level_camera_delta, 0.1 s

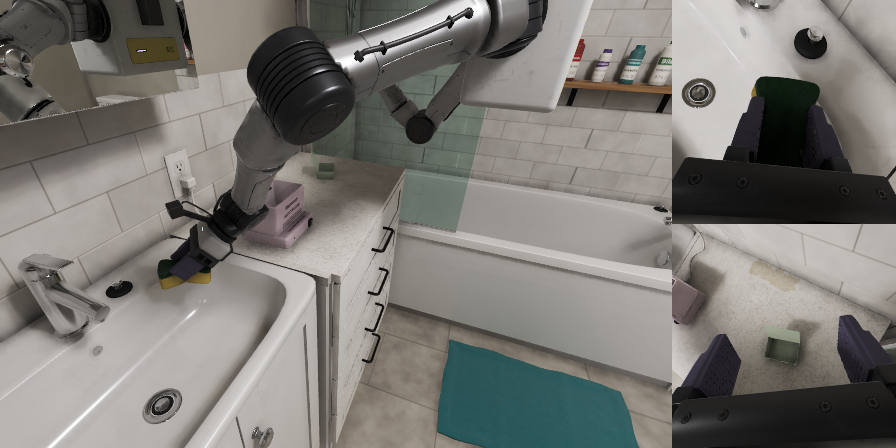R -29 176 1201, -71 65 -28, -30 9 95, 94. L -307 413 519, -74 60 -30, -38 0 92, 38. Base. Camera 1306, 1 52 86, 100 -1 0

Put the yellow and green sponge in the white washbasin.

R500500500 L500536461500494499497 B500500500
